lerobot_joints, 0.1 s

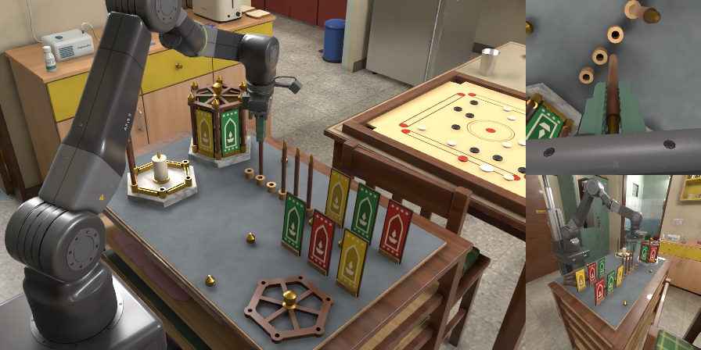R joints -20 49 63 0 68 70, 654 145 178, 0 0 -100, -77 -64 0, 11. Torso joints 505. Base. Camera -136 -717 830, 57 61 -55, 74 -68 0
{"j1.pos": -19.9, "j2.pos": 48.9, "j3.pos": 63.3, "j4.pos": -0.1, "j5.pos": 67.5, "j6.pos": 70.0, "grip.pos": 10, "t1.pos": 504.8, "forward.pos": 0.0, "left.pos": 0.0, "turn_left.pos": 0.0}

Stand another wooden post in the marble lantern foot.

{"j1.pos": -25.1, "j2.pos": 46.8, "j3.pos": 65.7, "j4.pos": -0.1, "j5.pos": 67.4, "j6.pos": 75.2, "grip.pos": 0, "t1.pos": 504.7, "forward.pos": -0.1, "left.pos": 0.2, "turn_left.pos": 0.0}
